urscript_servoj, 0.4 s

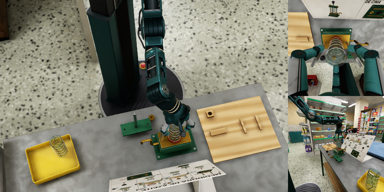R joints 62 32 59 38 -78 106, 373 -408 185, 0 0 -100, -99 -15 0, 73, tips 0 -45 152, 38 22 152, -39 22 152. Torso joints 841. Base. Camera 599 -1050 1668, -23 42 -88, 90 42 -4
servoj([1.0794, 0.5632, 1.0269, 0.6626, -1.3691, 1.8542])
rq_move(129)
set_thumb([0.000, -0.045, 0.152])
set_index([0.038, 0.022, 0.152])
set_middle([-0.039, 0.022, 0.152])
set_torso([0.841])
set_base([0.000, 0.000, 0.0000])

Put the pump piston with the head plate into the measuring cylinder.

servoj([1.0786, 0.5596, 1.0580, 0.6592, -1.3903, 1.8720])
rq_move(119)
set_thumb([0.000, -0.047, 0.152])
set_index([0.041, 0.023, 0.152])
set_middle([-0.041, 0.024, 0.152])
set_base([0.000, 0.000, 0.0001])
